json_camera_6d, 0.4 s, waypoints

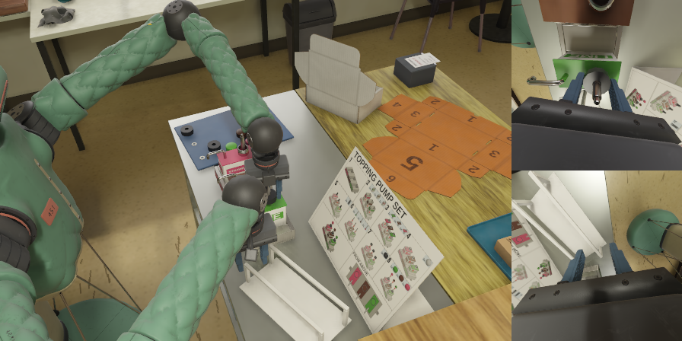R -9 205 1082, 6 73 68, -95 26 -20, 46. L 34 67 1313, 6 74 68, 99 -13 6, 45. Camera 1082, -6 -73 -68
{"right": {"position": [-0.009, 0.205, 1.082], "rotation": [0.321, 0.628, -0.709, -0.945, 0.260, -0.197], "gripper": 0.046}, "left": {"position": [0.034, 0.067, 1.313], "rotation": [-0.136, -0.664, 0.735, 0.989, -0.135, 0.060], "gripper": 0.045}}

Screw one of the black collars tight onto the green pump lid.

{"right": {"position": [-0.009, 0.204, 1.082], "rotation": [0.320, 0.627, -0.710, -0.945, 0.260, -0.197], "gripper": 0.046}, "left": {"position": [0.034, 0.067, 1.313], "rotation": [-0.135, -0.664, 0.735, 0.989, -0.134, 0.061], "gripper": 0.042}}
